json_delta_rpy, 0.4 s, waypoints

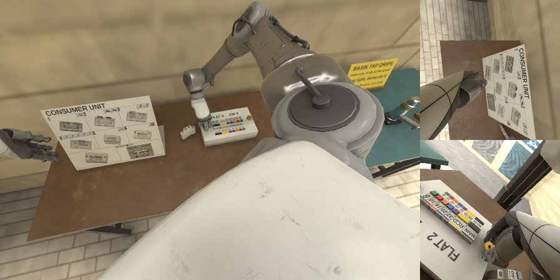R 491 -382 79, 0 0 -100, -91 41 0, 17, tips 16 33 134, 25 64 135, 7 67 135, -12 47 60. L 617 83 354, 15 -88 -45, -27 -48 84, 40, tips 30 -104 101, 29 -155 104, 5 -166 111, -19 -156 105. Base. Head -43 58. Camera 104 -48 759, 38 -36 -85, -69 -73 0

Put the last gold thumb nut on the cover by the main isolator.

{"right": {"position": {"x": -2.2, "y": 2.3, "z": -1.8}, "rotation": {"roll": 0.1, "pitch": 0.1, "yaw": -45.9}, "grip": 0.02, "thumb": {"thumb_x": -3.0, "thumb_y": 14.9, "thumb_z": -4.4}, "index": {"index_x": -0.9, "index_y": -4.7, "index_z": -1.2}, "middle": {"middle_x": -0.3, "middle_y": -6.9, "middle_z": -2.9}, "ring": {"ring_x": 0.0, "ring_y": 0.1, "ring_z": 0.0}}, "left": {"position": {"x": 0.1, "y": 0.2, "z": -0.1}, "rotation": {"roll": 0.1, "pitch": -0.5, "yaw": -0.1}, "thumb": {"thumb_x": 0.4, "thumb_y": 0.4, "thumb_z": -0.3}, "index": {"index_x": 0.1, "index_y": 0.0, "index_z": 0.0}, "middle": {"middle_x": 0.0, "middle_y": 0.6, "middle_z": 0.6}, "ring": {"ring_x": 0.1, "ring_y": -0.1, "ring_z": -0.1}}, "base": {"forward": 0.1, "left": 0.5, "turn_left": 0.1}, "head": {"pan": -0.3, "tilt": 0.0}}
